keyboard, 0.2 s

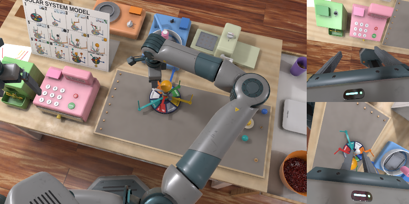R -4 1005 499, 0 100 0, -5 0 100, 33. L -495 873 391, 0 100 0, 100 0 4, 128. Base. Camera 1177, -1 93 37, 100 1 0

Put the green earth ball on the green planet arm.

R> d18 r26 s6 e7
